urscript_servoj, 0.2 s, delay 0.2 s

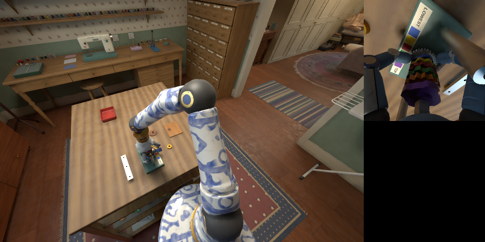R joints 4 38 39 110 -34 45 -50, 452 194 42, 0 -1 -100, -25 97 -1, 50, tips 0 -33 134, 28 16 134, -28 16 133. Torso joints 510. Base. Camera 17 129 720, 67 -19 -72, -28 -96 0
servoj([0.0745, 0.6607, 0.6877, 1.9156, -0.5946, 0.7807, -0.8772])
rq_move(166)
set_thumb([0.000, -0.033, 0.134])
set_index([0.028, 0.016, 0.134])
set_middle([-0.028, 0.016, 0.133])
set_torso([0.510])
set_base([0.000, 0.000, 0.0000])

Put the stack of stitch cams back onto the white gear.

servoj([0.0871, 0.6397, 0.7040, 1.9125, -0.5749, 0.8020, -0.8921])
set_index([0.029, 0.016, 0.134])
set_base([0.000, 0.000, 0.0001])
